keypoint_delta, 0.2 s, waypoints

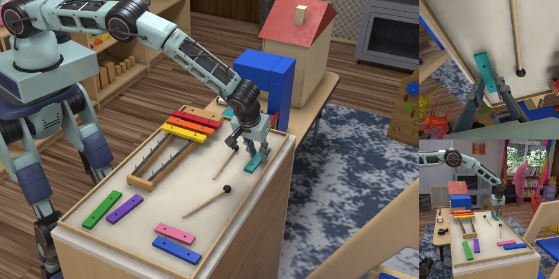R 149 854 1129, 22 91 34, -86 1 52, 27. Camera 888, 0 58 81, 100 0 0

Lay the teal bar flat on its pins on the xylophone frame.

R497463500492499505507499496
